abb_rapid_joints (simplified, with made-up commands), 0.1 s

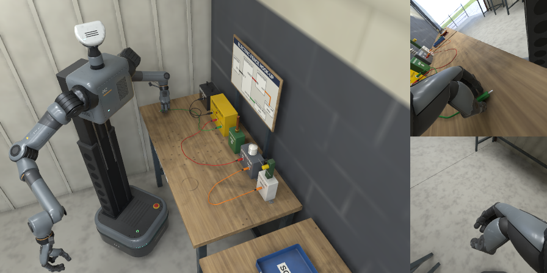R joints -33 52 22 93 50 -63 103, 310 -679 962, 47 33 -82, -30 -81 -50, 23, tips 17 27 123, 25 66 125, 6 67 124, -13 40 67. L joints -51 15 39 105 80 -85 -102, 51 478 876, -4 -1 -100, -65 76 2, 23, tips 16 -26 123, 25 -66 124, 6 -66 124, -13 -40 67. Torso joints 844. Base. Camera 1123 -968 2246, -34 65 -68, 89 45 -1
T_ROB_R: MoveAbsJ [-33.3,52.1,21.7,93.2,50.2,-63.3,103.4], v10, fine, tool0;
T_ROB_R: g_MoveTo 23.4;
T_ROB_R: Set_thumb [16.5,26.8,123.3];
T_ROB_R: Set_index [25.3,66.4,124.6];
T_ROB_R: Set_middle [5.6,66.9,124.0];
T_ROB_R: Set_ring [-13.1,40.3,66.5];
T_ROB_L: MoveAbsJ [-51.3,15.0,39.1,105.2,80.0,-84.7,-102.1], v10, fine, tool0;
T_ROB_L: g_MoveTo 22.7;
T_ROB_L: Set_thumb [16.3,-26.4,123.4];
T_ROB_L: Set_index [25.2,-65.6,124.4];
T_ROB_L: Set_middle [5.6,-65.7,123.9];
T_ROB_L: Set_ring [-13.1,-40.0,66.7];
Set_torso [843.6];
Set_base [0.0,0.0,0.0];

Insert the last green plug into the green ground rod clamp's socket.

T_ROB_R: MoveAbsJ [-33.3,52.1,21.7,93.4,50.1,-63.4,103.5], v10, fine, tool0;
T_ROB_R: g_MoveTo 23.2;
T_ROB_R: Set_thumb [16.5,26.9,123.3];
T_ROB_R: Set_index [24.9,66.3,124.6];
T_ROB_R: Set_middle [5.6,66.8,124.0];
T_ROB_R: Set_ring [-13.4,40.8,66.2];
T_ROB_L: MoveAbsJ [-51.2,15.0,39.0,105.0,79.7,-84.5,-102.2], v10, fine, tool0;
T_ROB_L: g_MoveTo 20.7;
T_ROB_L: Set_thumb [17.3,-29.4,123.4];
T_ROB_L: Set_index [25.2,-63.6,124.4];
T_ROB_L: Set_middle [5.6,-63.7,124.9];
T_ROB_L: Set_ring [-13.3,-40.0,66.1];
Set_base [0.3,0.0,0.0];
